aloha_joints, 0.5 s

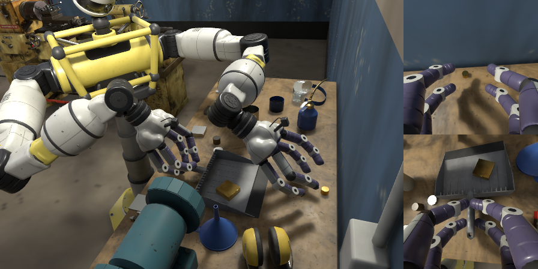R joints 76 21 -60 102 -107 87 -53, 732 38 70, 27 44 -86, 63 -75 -20, 0, tips 29 -15 231, 29 10 230, -29 21 234, -29 -22 234. L joints 96 22 -97 77 -137 89 1, 1025 319 83, 65 48 -59, 58 -81 -3, 80, tips 29 53 235, 29 -52 235, -29 -53 234, -29 53 235. Torso joints 533. Camera 1481 -265 758, -73 36 -58, 50 86 -9
[1.684, 0.392, -1.685, 1.348, -2.393, 1.558, 0.013, 0.39, 0.029, 0.053, 0.235, 0.029, -0.052, 0.235, -0.029, -0.053, 0.234, -0.029, 0.053, 0.235, 1.329, 0.371, -1.042, 1.778, -1.868, 1.512, -0.932, 0.00, 0.029, -0.015, 0.231, 0.029, 0.010, 0.230, -0.029, 0.021, 0.234, -0.029, -0.022, 0.234, 0.533]

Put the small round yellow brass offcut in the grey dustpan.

[1.676, 0.381, -1.768, 1.283, -2.533, 1.540, 0.123, 0.40, 0.029, 0.053, 0.235, 0.029, -0.052, 0.234, -0.029, -0.053, 0.234, -0.029, 0.054, 0.234, 1.330, 0.370, -1.040, 1.776, -1.864, 1.513, -0.933, 0.00, 0.029, -0.015, 0.231, 0.029, 0.010, 0.230, -0.029, 0.010, 0.229, -0.029, -0.010, 0.230, 0.533]
